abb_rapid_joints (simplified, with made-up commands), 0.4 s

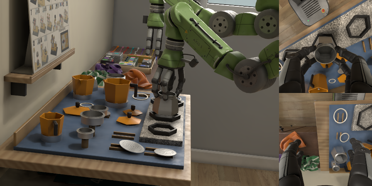R joints 25 -16 87 48 106 164 -9, 452 -372 1017, 0 0 -100, 0 100 0, 126, tips 18 -74 147, 18 74 147, -18 74 147, -18 -74 147. L joints -35 -23 56 88 103 163 20, 375 6 941, 7 1 -100, 50 87 4, 48, tips 19 32 146, 18 -32 146, -18 -31 146, -18 30 146. Torso joints 755. Base. Camera 343 1445 1329, 8 -96 -26, -99 -10 8
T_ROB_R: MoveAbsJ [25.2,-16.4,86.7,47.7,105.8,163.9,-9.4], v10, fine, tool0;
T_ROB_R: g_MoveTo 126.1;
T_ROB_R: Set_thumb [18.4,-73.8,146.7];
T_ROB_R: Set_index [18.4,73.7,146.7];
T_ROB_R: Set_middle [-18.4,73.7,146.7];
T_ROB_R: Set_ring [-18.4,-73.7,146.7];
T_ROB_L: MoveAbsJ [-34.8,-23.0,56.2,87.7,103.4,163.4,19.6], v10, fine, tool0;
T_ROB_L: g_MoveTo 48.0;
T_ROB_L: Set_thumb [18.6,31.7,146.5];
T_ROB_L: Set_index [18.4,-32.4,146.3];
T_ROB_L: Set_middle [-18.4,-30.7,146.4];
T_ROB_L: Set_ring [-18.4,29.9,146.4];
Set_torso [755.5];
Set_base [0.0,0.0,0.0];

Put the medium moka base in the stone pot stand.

T_ROB_R: MoveAbsJ [25.2,-16.4,86.8,47.7,105.7,164.0,-9.4], v10, fine, tool0;
T_ROB_L: MoveAbsJ [-34.7,-23.0,54.5,87.3,110.1,156.1,26.4], v40, fine, tool0;
T_ROB_L: g_MoveTo 33.2;
T_ROB_L: Set_thumb [18.4,21.5,144.4];
T_ROB_L: Set_index [18.4,-18.6,143.3];
T_ROB_L: Set_middle [-18.4,-17.1,142.7];
T_ROB_L: Set_ring [-18.4,16.8,143.6];
Set_base [-0.1,0.1,0.0];
